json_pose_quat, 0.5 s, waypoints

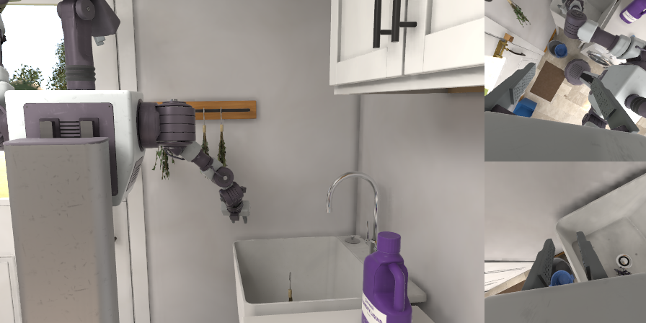R 632 -426 443, 69 -19 -69, -26 -97 0, 40. L 357 20 1129, 13 -30 -94, -96 -28 -4, 104. Camera -876 -302 932, 98 -9 -15, -9 -100 -1
{"right": {"position": [0.632, -0.426, 0.443], "rotation": [0.053, 0.913, -0.120, 0.387], "gripper": 0.040}, "left": {"position": [0.357, 0.020, 1.129], "rotation": [0.083, 0.788, -0.593, 0.147], "gripper": 0.104}}

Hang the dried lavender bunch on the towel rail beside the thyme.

{"right": {"position": [0.575, -0.470, 0.351], "rotation": [0.072, 0.884, -0.139, 0.440]}, "left": {"position": [0.356, 0.019, 1.130]}}
